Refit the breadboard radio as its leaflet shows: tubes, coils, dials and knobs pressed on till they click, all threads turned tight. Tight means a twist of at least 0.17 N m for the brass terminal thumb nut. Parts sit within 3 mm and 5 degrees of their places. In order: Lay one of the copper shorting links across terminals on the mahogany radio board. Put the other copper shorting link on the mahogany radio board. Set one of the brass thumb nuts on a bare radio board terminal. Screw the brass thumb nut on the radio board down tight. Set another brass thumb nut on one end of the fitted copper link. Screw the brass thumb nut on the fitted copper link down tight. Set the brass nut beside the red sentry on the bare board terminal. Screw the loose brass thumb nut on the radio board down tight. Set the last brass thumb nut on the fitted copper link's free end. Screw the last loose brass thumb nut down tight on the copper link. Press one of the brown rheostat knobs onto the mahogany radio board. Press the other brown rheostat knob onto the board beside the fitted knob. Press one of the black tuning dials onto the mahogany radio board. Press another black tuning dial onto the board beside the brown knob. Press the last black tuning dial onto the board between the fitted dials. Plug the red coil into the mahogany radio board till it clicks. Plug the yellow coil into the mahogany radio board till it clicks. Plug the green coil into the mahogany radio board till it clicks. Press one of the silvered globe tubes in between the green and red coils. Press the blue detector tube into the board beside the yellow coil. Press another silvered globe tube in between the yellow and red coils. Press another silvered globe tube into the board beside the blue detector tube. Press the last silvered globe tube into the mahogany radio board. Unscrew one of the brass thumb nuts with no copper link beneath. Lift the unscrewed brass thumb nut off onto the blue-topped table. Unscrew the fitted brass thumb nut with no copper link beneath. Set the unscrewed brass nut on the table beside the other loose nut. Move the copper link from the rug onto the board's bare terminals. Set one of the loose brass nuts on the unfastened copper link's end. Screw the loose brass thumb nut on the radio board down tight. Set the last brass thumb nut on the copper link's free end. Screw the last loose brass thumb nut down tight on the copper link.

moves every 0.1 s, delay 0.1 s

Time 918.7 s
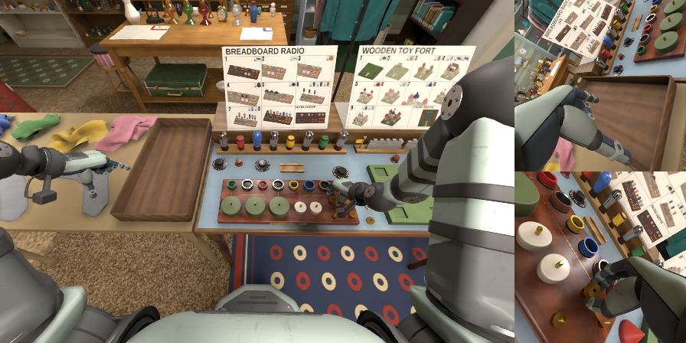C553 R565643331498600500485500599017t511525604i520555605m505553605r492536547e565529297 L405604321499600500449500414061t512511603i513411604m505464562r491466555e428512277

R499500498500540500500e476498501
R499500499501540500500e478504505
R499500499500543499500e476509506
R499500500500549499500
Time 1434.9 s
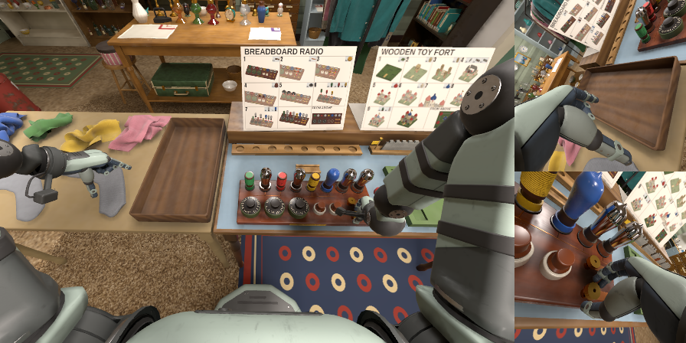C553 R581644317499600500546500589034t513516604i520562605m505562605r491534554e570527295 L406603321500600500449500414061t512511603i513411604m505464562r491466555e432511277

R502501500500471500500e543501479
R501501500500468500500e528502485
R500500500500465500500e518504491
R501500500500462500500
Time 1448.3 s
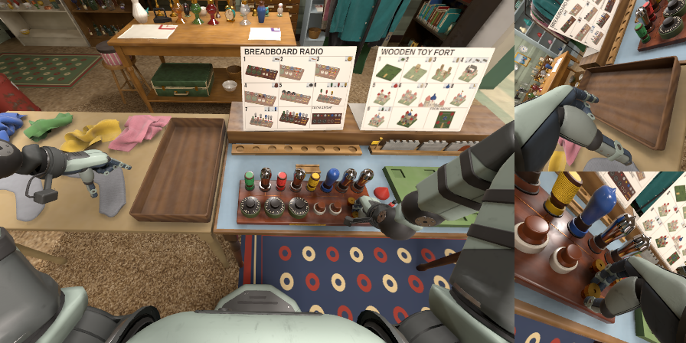C553 R581644317499600502529499596017t512524604i520554605m505554605r491536547e584527290 L406603321500600500449500414061t512511603i513411604m505464562r491466555e432511277

R502501499500526500500t505528488
R502501499500530500500i497484494e434505518
R502501499500536500500t505528488i496484494
R502501499500540500500
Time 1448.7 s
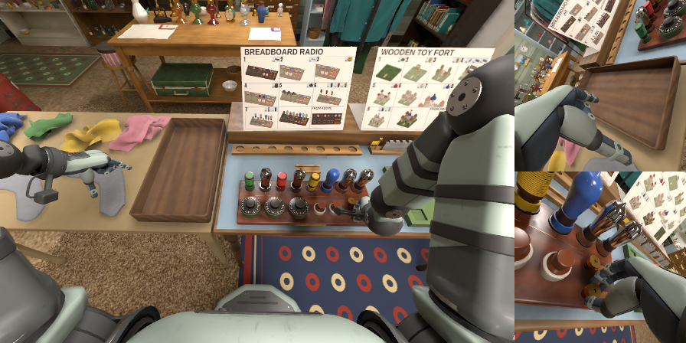C553 R581644317498600501558500581016t512525604i521553605m504553604r491536547e565528297 L406604321500600500449500414061t512511603i513411604m505464562r491466555e432511277

R502501499500543499500
R502501498501537499500
R502500498501521500500
hold
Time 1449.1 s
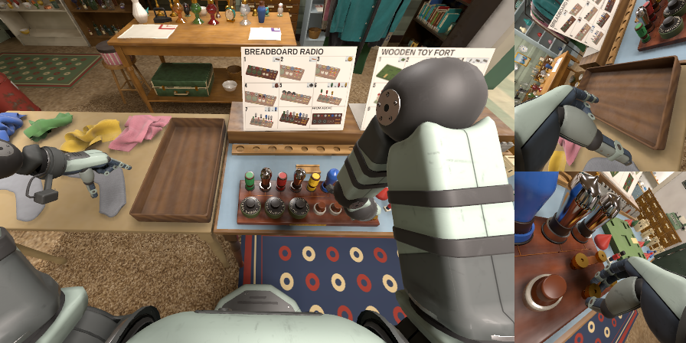C553 R581644317499600501593500538016t510525604i520553605m504553605r491536547e549531299 L406603321500600500449500414061t512511603i513411604m505464562r491466555e432511277

R502501498500502500500
Rt510528487m501488494
hold
R502501498500505501500
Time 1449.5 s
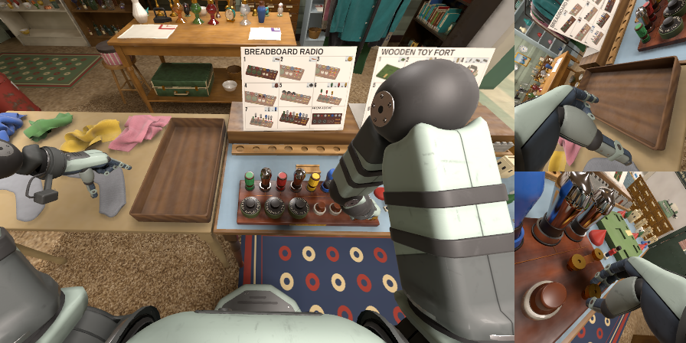C553 R581644317500600501595500531016t509525604i520553605m505554605r491536547e548531299 L406603321500600500449500414061t512511603i513411604m505464562r491466555e432511277

R502501498500519501500
R502501499500532501500
R501501499500537501500
R501500499500532501500t511529488m498487494
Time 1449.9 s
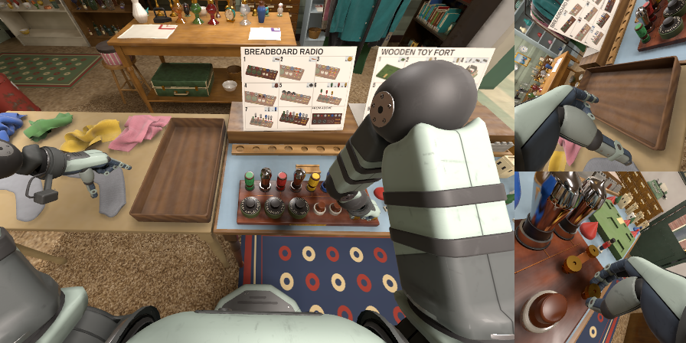C553 R581644317499600501600501508016t509525604i521553605m506554604r491536547e548532299 L406603321500600500449500414061t512511603i513411604m505464562r491466555e432511277

R501500498500518500500
R501500500500506500500t514529488i497484494m499489495
hold
hold
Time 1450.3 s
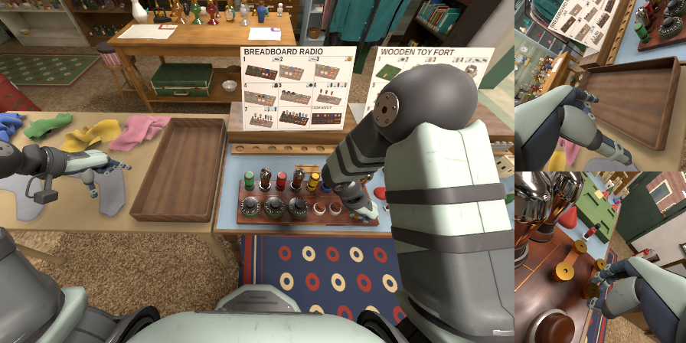C553 R581644316500600501598501479014t508525604i520553605m505552604r491536547e550533300 L406603321500600500449500414061t512511603i513411604m505464562r491466555e432511277

R501500501500496500500t509518495i498489497m500494498
R501500501500493500500t501503499i500498499m500499499
R501500501501494501500t500499500i500500499m499500500
R501500501i500501500m499500500
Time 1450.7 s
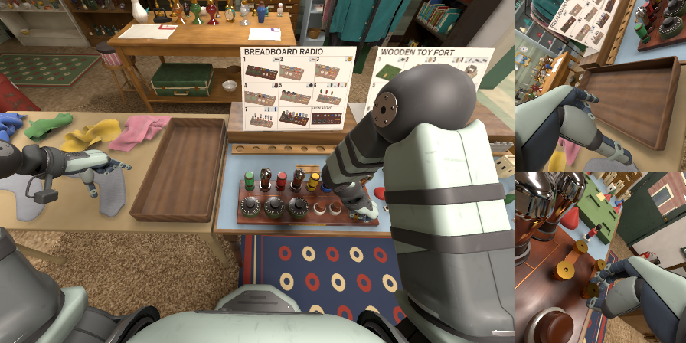C553 R581644316500600500599500483016t508525604i521554606m505552604r491536547e549533300 L406603321500600500449500414061t512511603i513411604m505464562r491466555e432511277

R501493500t501500500m500501500
R501485500500496500500t501500500i499501500
R500483500500481500500t501497499i499503499m500504499
R500485499500464500500t502493500i500507500m500508500r500499503e495480484
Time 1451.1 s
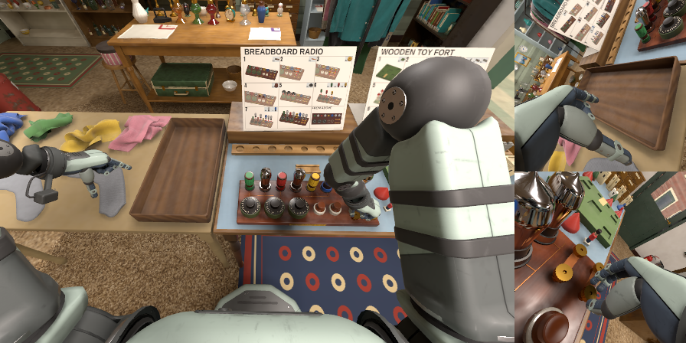C553 R581641317499600501599501487019t508523604i521555606m505554604r491536547e550529298 L406603321500600500449500414061t512511603i513411604m505464562r491466555e432511277

R501486499500454500500t503491501i500508500m500510501r500498505
R501485499500451500500t503494501m500506501r500498506
R501486500500453500500t503497501r500499505
R501487500500456500500t502499500
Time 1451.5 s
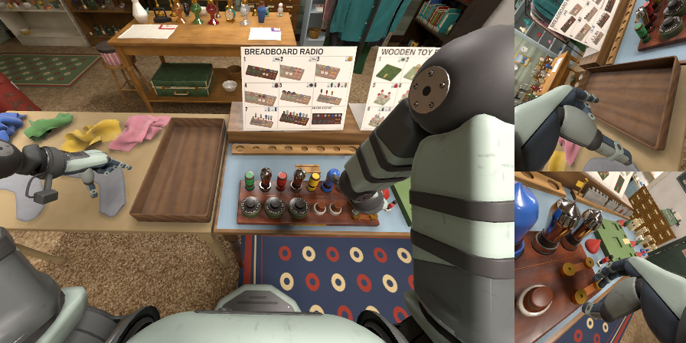C553 R581634317499600501589501546035t510515604i520563605m505563605r491534552e552521291 L406603321500600500449500414061t512511603i513411604m505464562r491466555e432511277

R501488500500459500500r500500502
R501488500500462500500
R501489500500464500500m501501500
R501489500500464499500e567502452
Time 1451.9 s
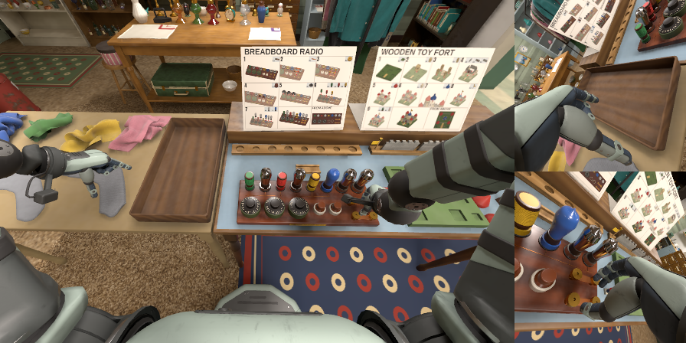C553 R580628318498600501547500588037t512514604i520564605m505563605r491533555e576513279 L406603321500600500449500414061t512511603i513411604m505464562r491466555e432511277

R501489500500462499500e552506454
R500489500500460500500e529503464
R500487501500456500500e504495482
R500484501500453499500e484488501
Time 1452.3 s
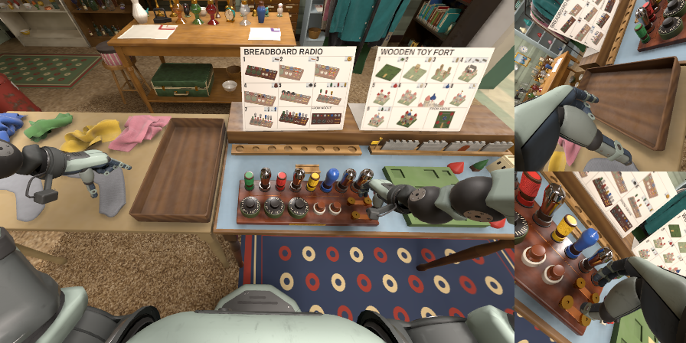C553 R579623318499600501495499600037t512514604i520564605m506564605r491533555e598515261 L406603321500600500449500414061t512511603i513411604m505464562r491466555e431511277

R500478501500456499500e471484510
R498472501500465500500e466484510
R497464501500480501500e460481504
R497461501500493500500e456480499
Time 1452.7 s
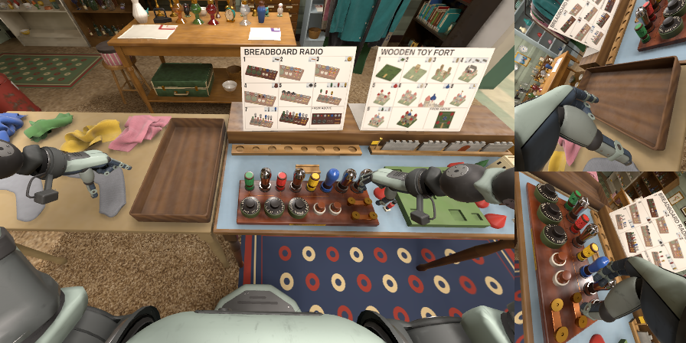C553 R579614319499600501439498579037t512514604i520564605m506564605r491533555e590510262 L406603321500600500449500414061t512511603i513411604m505464562r491466555e431511277

R496466501500499500500e461484497
R496475501e470489497
R499487500e482495498
hold
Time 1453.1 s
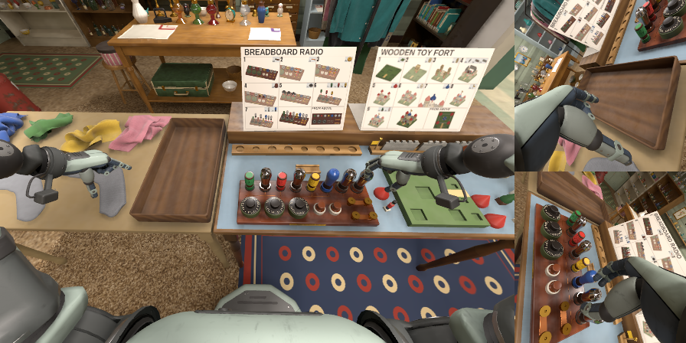C553 R577599320499600502434498575037t512514604i520564605m506564605r491533555e576504261 L406603321500600500449500414061t512511603i513411604m505464562r491466555e432511277

hold
hold
R501501500
hold
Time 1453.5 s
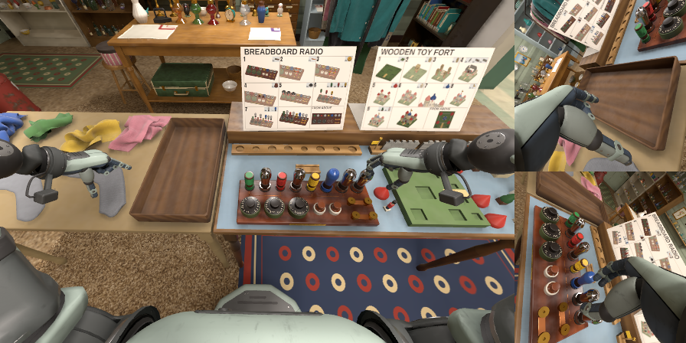C553 R577598320499600501434498575037t512514604i520564605m506564605r491533555e574503261 L406603321500600500449500414061t512511603i513411604m505464562r491466555e431511277

hold
hold
hold
hold
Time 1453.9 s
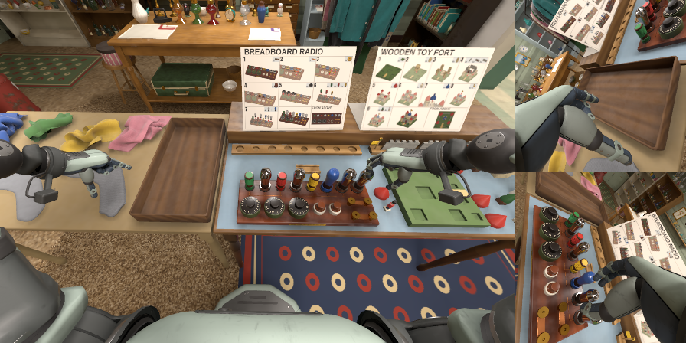C553 R577598320499600501434498575037t512514604i520564605m506564605r491533555e574503261 L406603321500600500449500414061t512511603i513411604m505464562r491466555e431511277

hold
hold
hold
hold
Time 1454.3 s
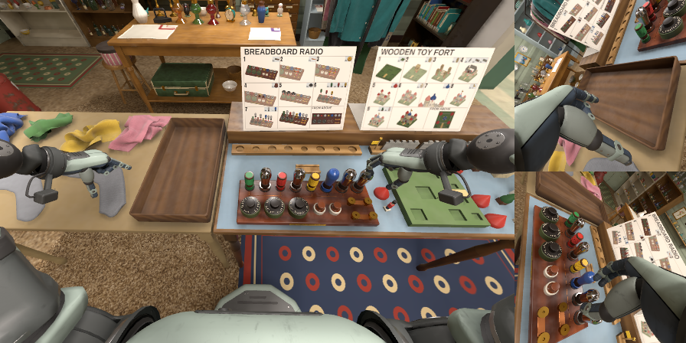C553 R577598320499600501434498575037t512514604i520564605m506564605r491533555e574503261 L406603321500600500449500414061t512511603i513411604m505464562r491466555e431511277

done
